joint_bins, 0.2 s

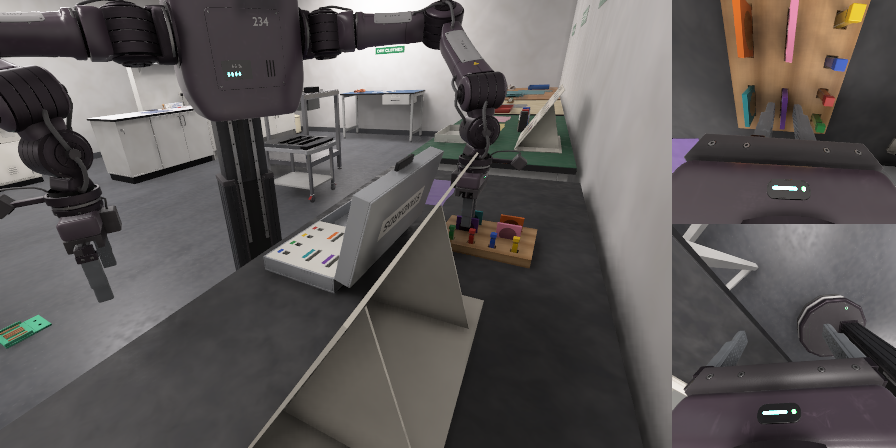R joints 98 83 -119 119 -71 -9 34, 348 -363 94, 0 0 -100, -100 0 0, 110. L joints 95 58 -125 89 -59 3 -31, 474 373 50, 0 0 -100, 47 -88 0, 26. Torso joints 794. Base. Camera 959 -244 388, -80 43 -42, 49 87 -5

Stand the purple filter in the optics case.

128 128 128 128 128 128 128 255 128 127 128 127 128 128 128 59 128 128 128 128
